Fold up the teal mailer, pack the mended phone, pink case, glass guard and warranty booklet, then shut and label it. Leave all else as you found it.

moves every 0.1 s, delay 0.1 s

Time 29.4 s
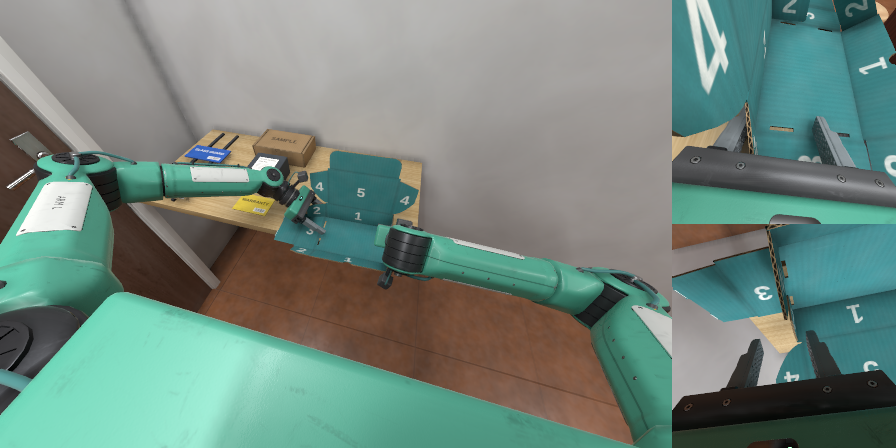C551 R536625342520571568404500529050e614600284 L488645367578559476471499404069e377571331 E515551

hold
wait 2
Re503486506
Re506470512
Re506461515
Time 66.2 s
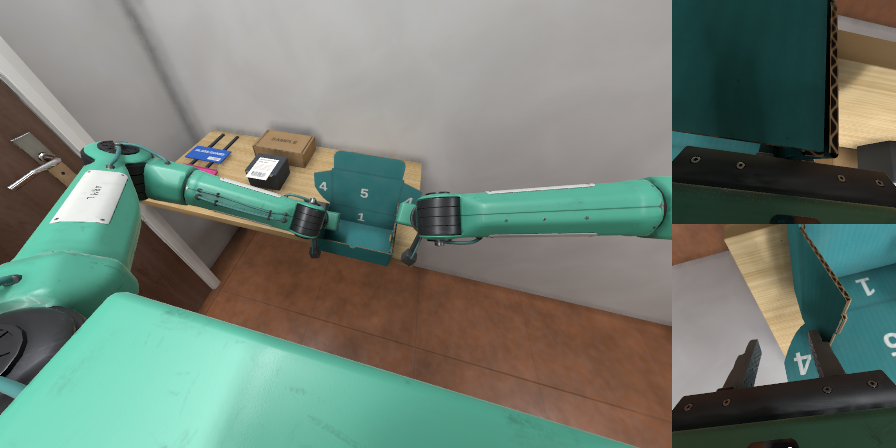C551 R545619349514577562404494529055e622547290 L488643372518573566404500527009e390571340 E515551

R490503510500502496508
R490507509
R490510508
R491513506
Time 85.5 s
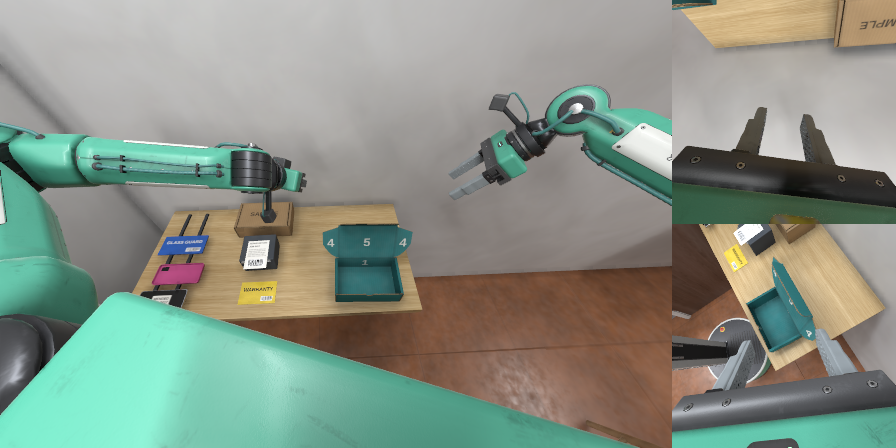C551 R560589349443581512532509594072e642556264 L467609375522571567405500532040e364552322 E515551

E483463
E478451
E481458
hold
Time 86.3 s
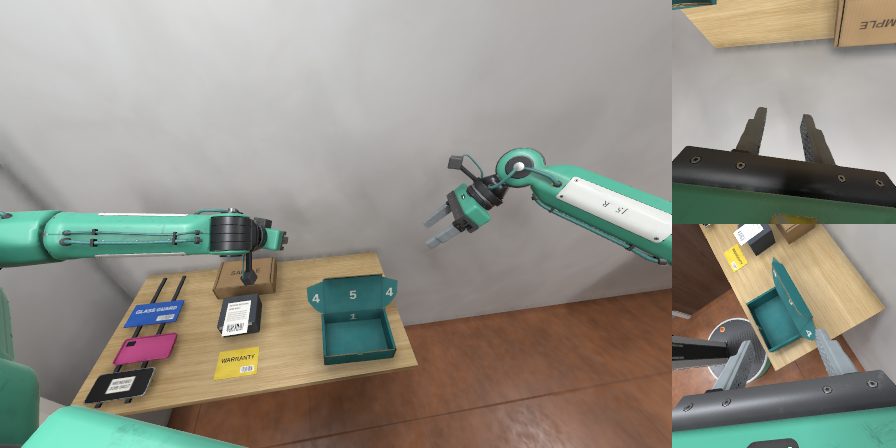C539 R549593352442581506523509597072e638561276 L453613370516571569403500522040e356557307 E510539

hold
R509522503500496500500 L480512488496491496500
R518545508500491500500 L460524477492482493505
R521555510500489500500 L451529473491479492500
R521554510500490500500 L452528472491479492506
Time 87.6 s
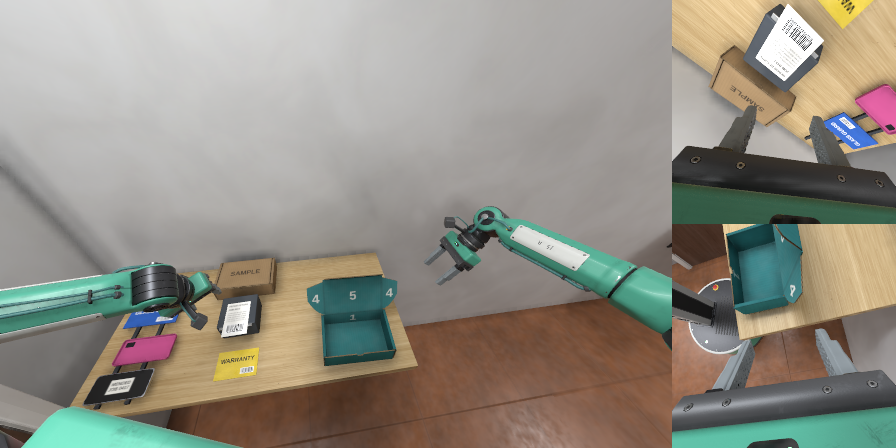C539 R567641362443581488491509599072e632581281 L400646341494590543423523440062e335563266 E510539

R500499499 L455529472491479492500
L456528472490479492505e497497472
Re499502500 L456528471490479492500e498499474
L456528471491479492504e499498477
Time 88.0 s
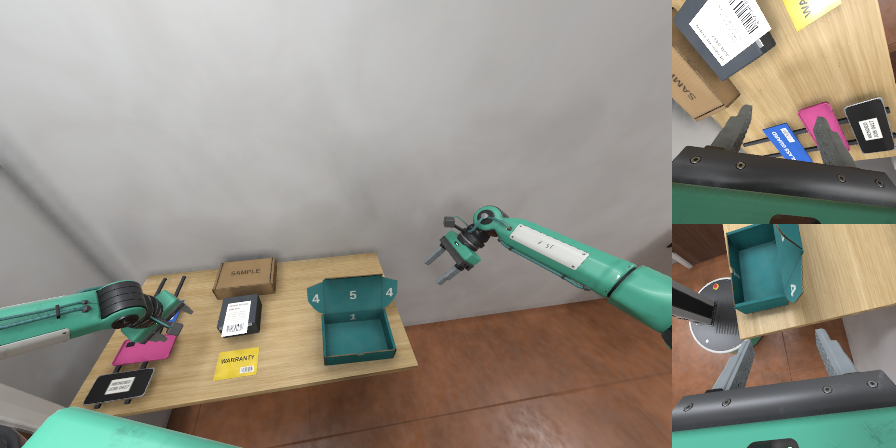C539 R567641362444582488491509599072e632581282 L381658329494596527449521416072e333560252 E510539

L456527472491478492500e499497483
L456528471491478492505
L457528472491479492500
L458528472491479492509
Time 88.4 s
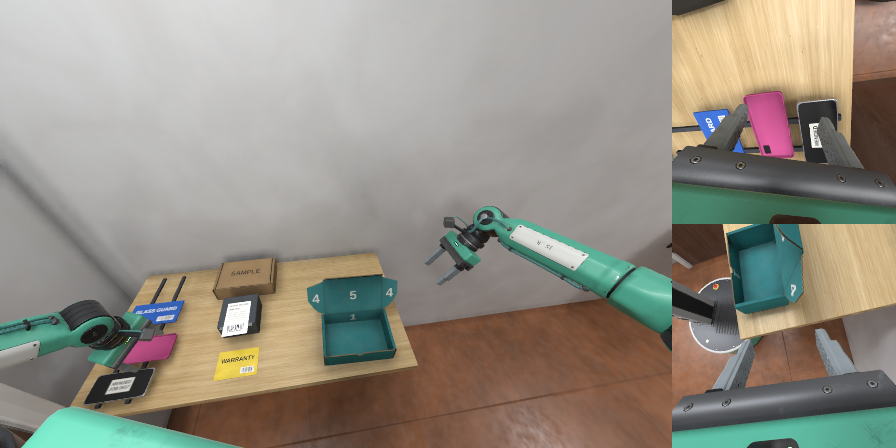C539 R567641362444582488491509599072e632582282 L361671317499599513482513402081e333559243 E510539

L458528473491479492500
L461527475492481493500
L476516484495489496500
L493504494498496499500
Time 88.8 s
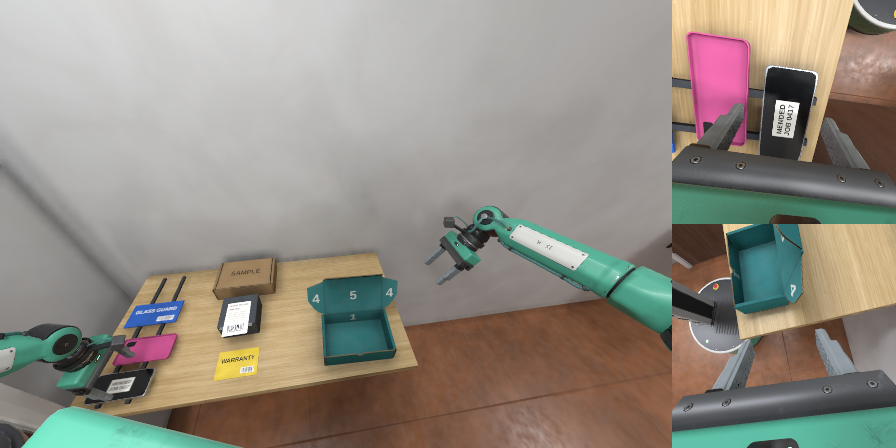C539 R567641362444582488491509599072e632582282 L343683306508600502511501401090e333559243 E510539

L501498498
hold
hold
hold
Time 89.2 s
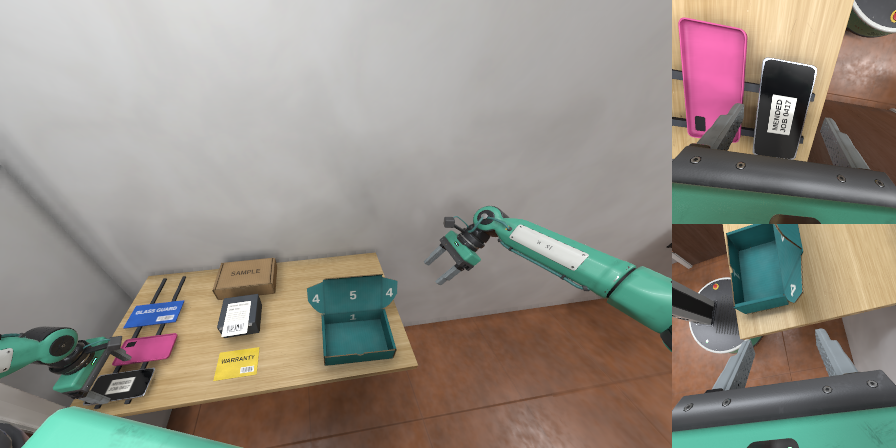C539 R567641362444582488491509599072e632582282 L343683306508600501513500401090e333559243 E510539

hold
R501498498
hold
R501499499
hold
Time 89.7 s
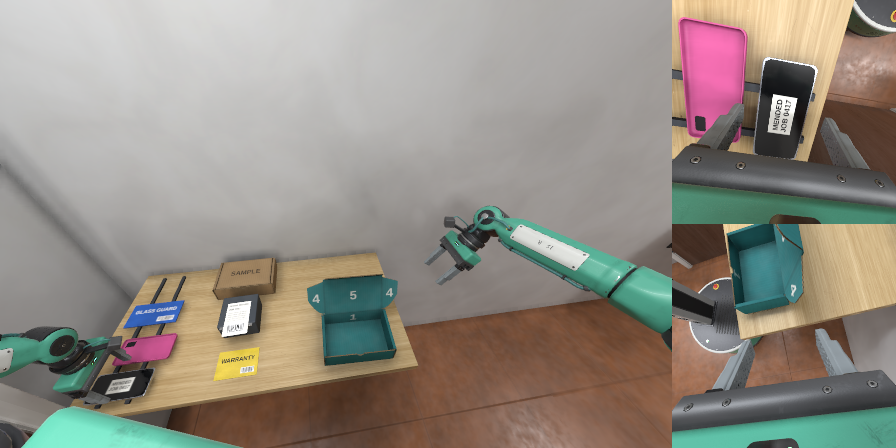C539 R568641362444582488491509599072e632582281 L343683306508600501513500401090e333559243 E510539

hold
hold
Le501497505
L501499499e501495510
Le501494512
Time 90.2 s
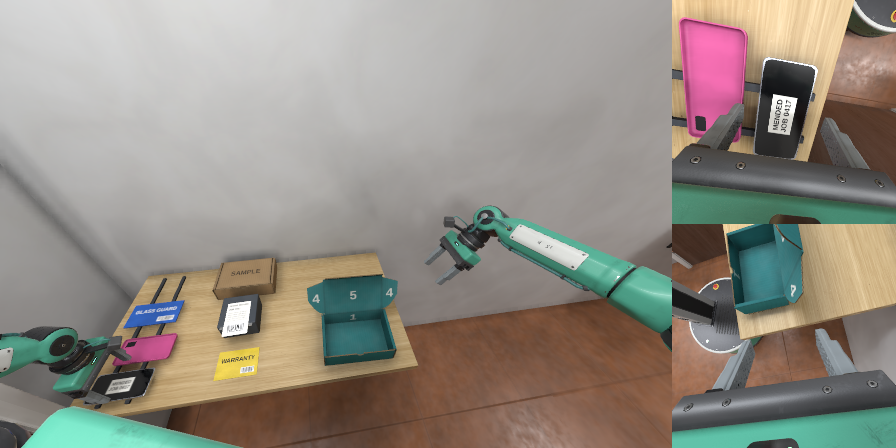C539 R567641362444582488491509599072e632582282 L343683306508600501513500401090e333558244 E510539

hold
L501499499e501495509
Le501494510
Le501495509
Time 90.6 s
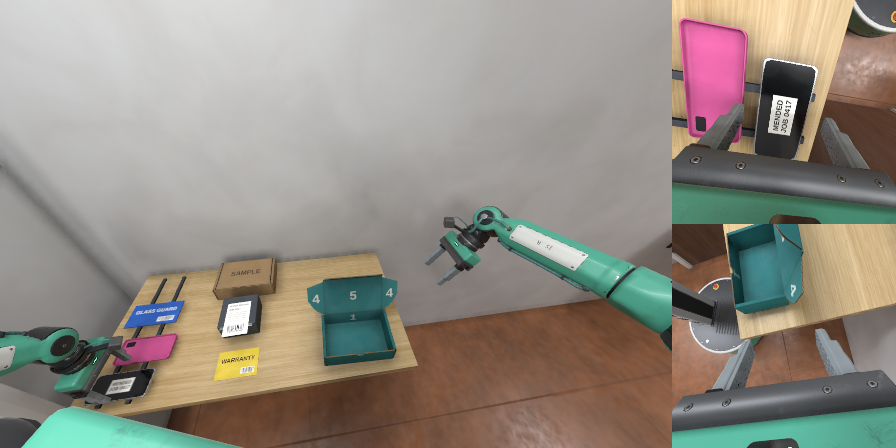C539 R567641362444582488491509599072e632582282 L343684306508600501513500401090e333556247 E510539

Le501497508
Le501496508
Le501496508
Le501497508
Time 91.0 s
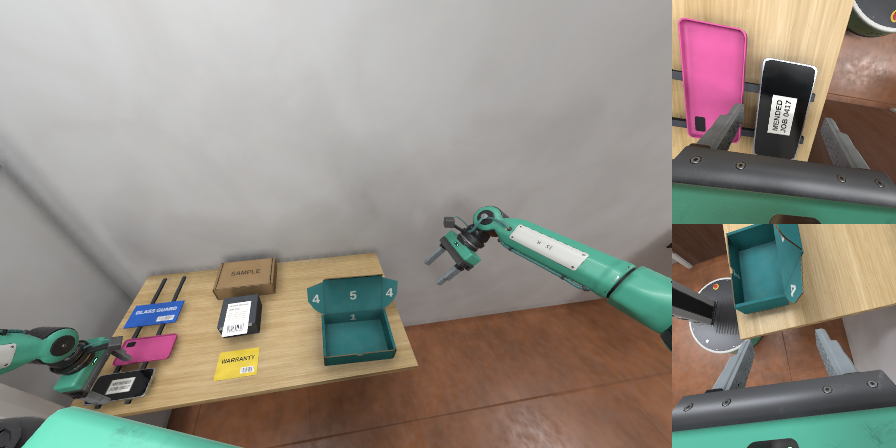C539 R567641362444582488491509599072e632582282 L343683306508600501513500401090e333553250 E510539

Le501497508
L501499498e501497508
Le501497508
L501499499e502496510
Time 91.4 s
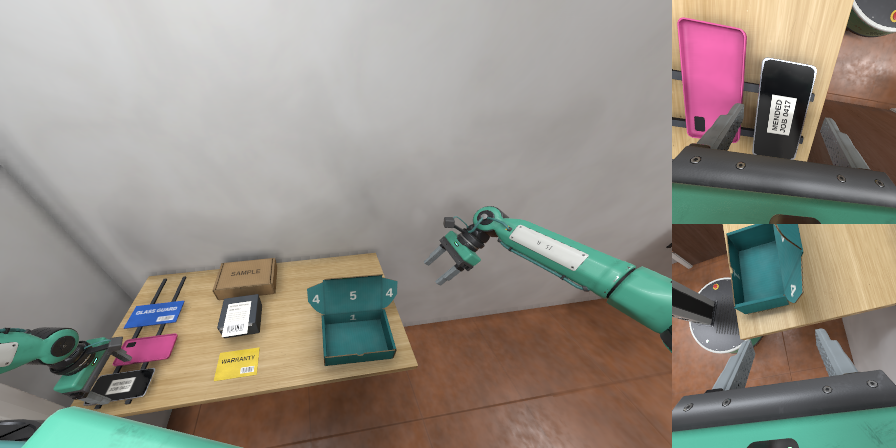C539 R567641362444582488491509599072e632582281 L343684306508600501513500401090e334552253 E510539

L501499499500500499500e502496510
Le501497506
Le501497506
Le501497507
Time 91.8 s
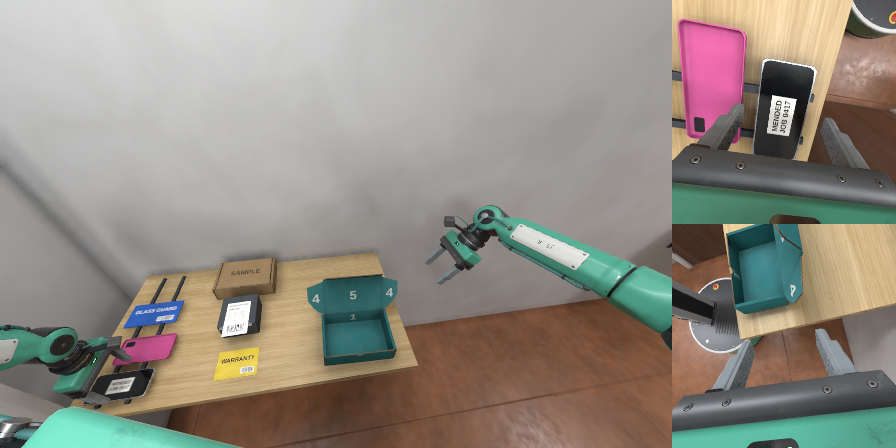C539 R567641362444582488491509599072e632582281 L343683306509600501513500401090e334549256 E510539

Le502496509
hold
hold
hold
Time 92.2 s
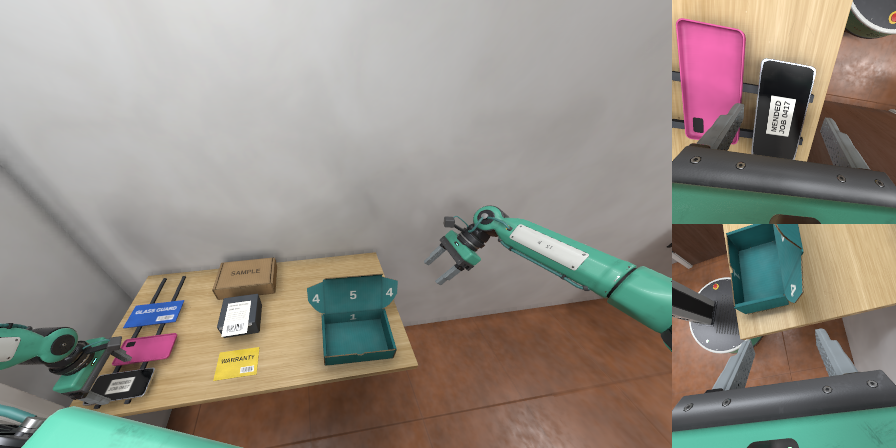C539 R567641362444582488491509599072e632582281 L343683306509600501513500401090e335547259 E510539

hold
hold
L499501499
L492510497
L487520496
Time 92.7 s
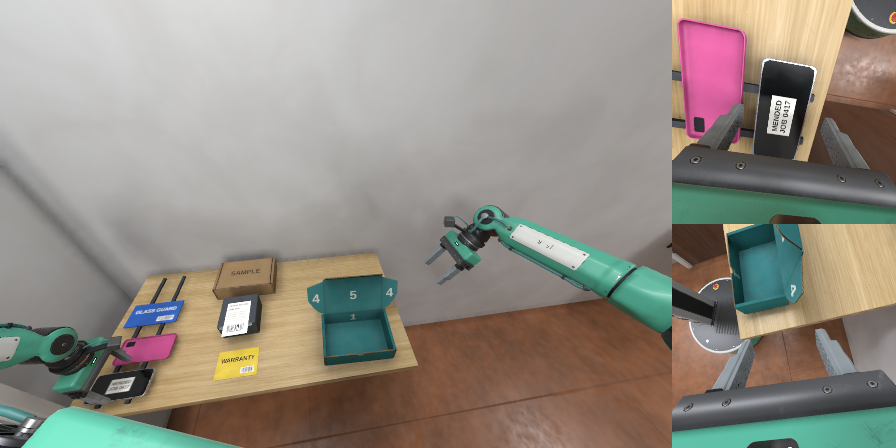C539 R567640362444582488491509599072e632582281 L343683306509600501513500401090e335547260 E510539

L489524497
L494523498
L498518498
L501513499
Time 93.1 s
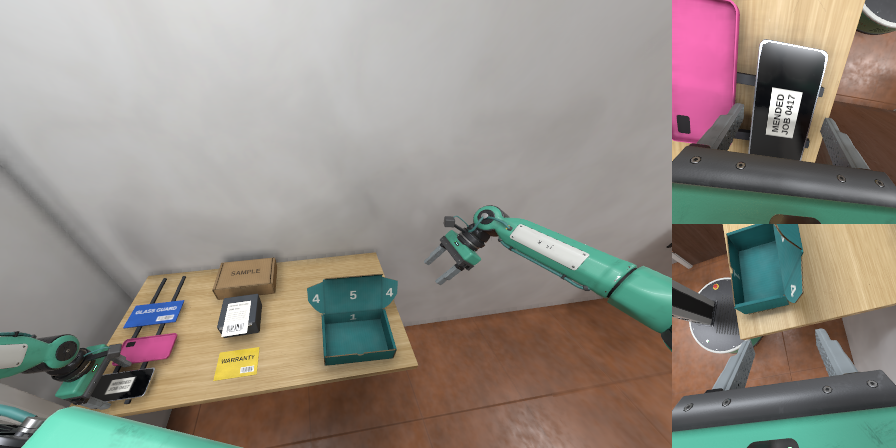C539 R567640362444582488491509599072e632582281 L338693305509600501513500401090e335556261 E510539

L501506499
hold
hold
L500498499500499501480
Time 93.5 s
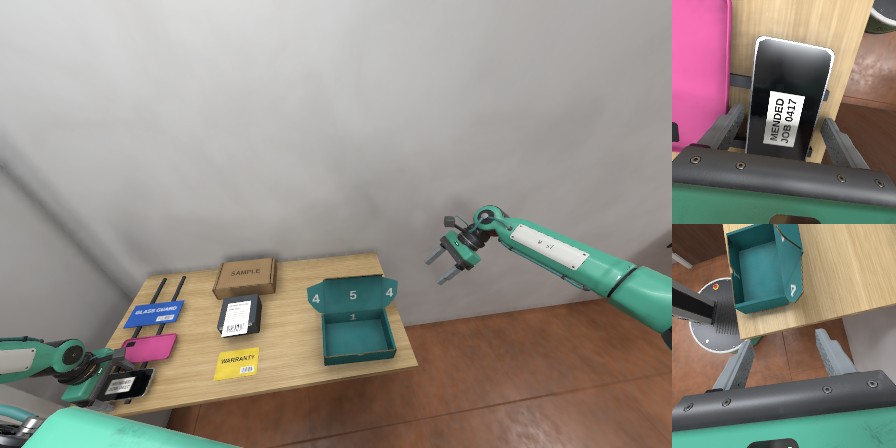C539 R567640362444582488491509599072e632581281 L338697305509600501513500401090e334559261 E510539

hold
L501499499500500500500
L501499499
hold
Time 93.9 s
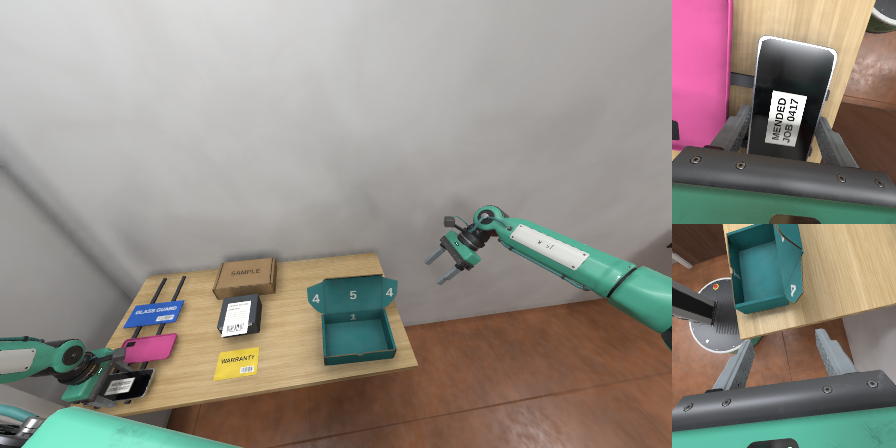C539 R567640362444582488491509599072e632582281 L338697305508600501513500401074e335559261 E510539

L501499499500500500496
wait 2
L501489499
L501477499
L500464499
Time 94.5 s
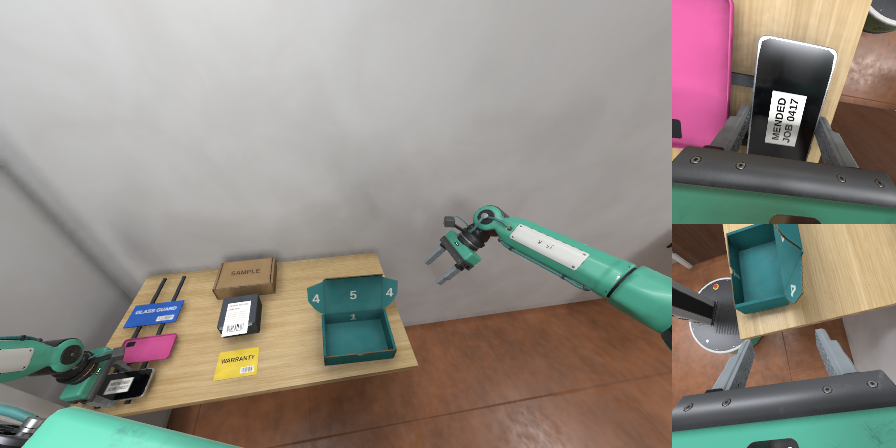C539 R567640362444582488491509599072e632582281 L338694305508600501513500401074e335558261 E510539

L502458499
L509460501
L519467503
L535479505
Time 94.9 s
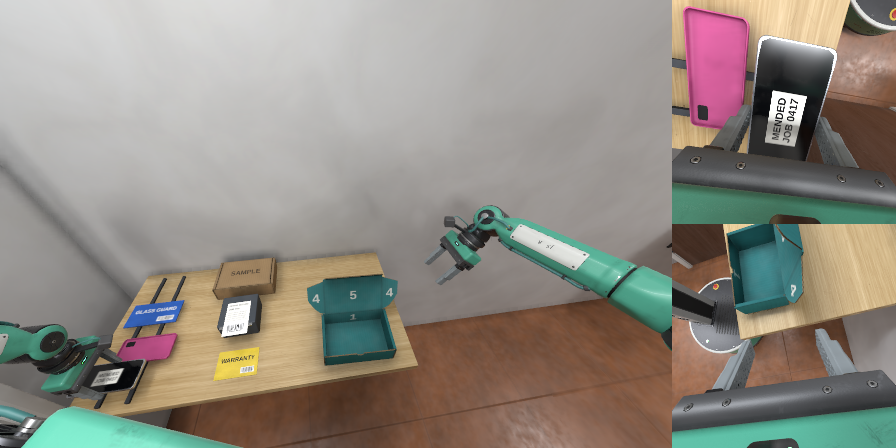C539 R567640362444582488491509599072e632582282 L341678306508600501513500401074e335544259 E510539

L550490507
L558496509500501500500
L561498510
L562498511
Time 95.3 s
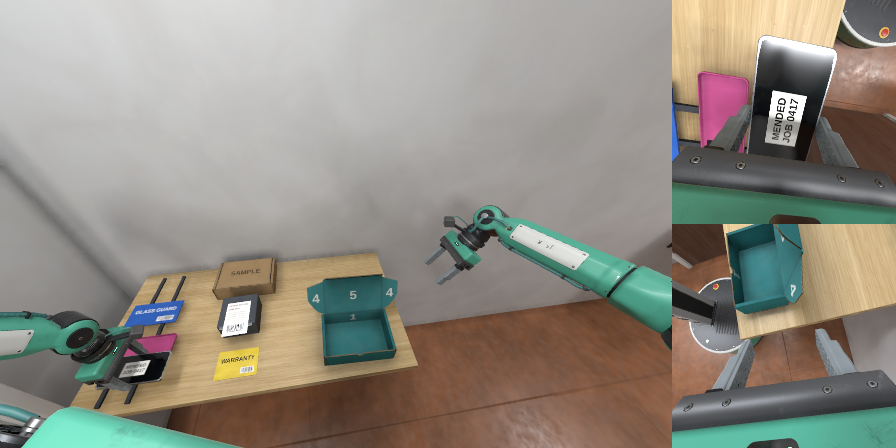C539 R567641362444582488491509599072e632582281 L362675309508600501512500401074e336542260 E510539

L561498511501500499500
L561498510
L562499510
L562499511500501500500
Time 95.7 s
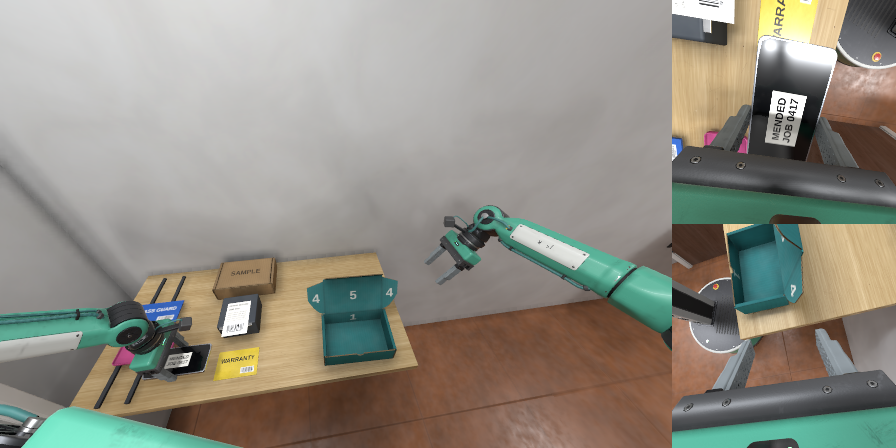C539 R567640362444582488491509599072e632581281 L389675314509600501512500401074e335556262 E510539

L561498511
L562498510
L562499510
L562499510501501500500
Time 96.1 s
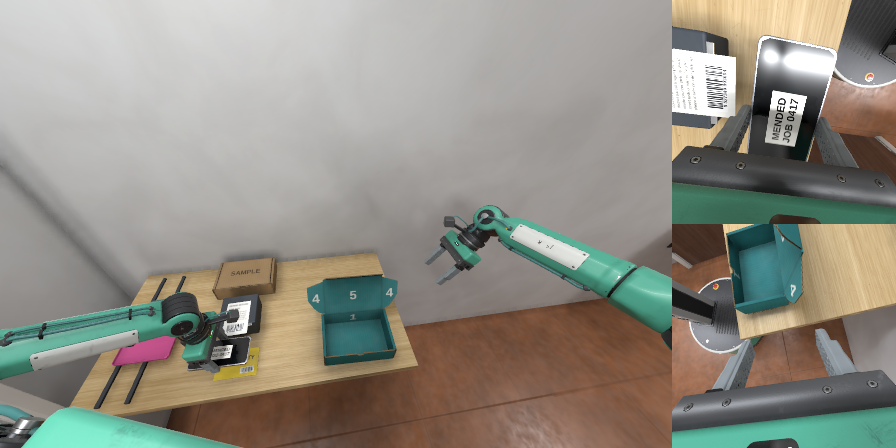C539 R567640362444582488491509599072e632581281 L416675318509600500511499401074e338582268 E510539

L561498510
L561498510
L560499510e545548531
L559499510e547541532
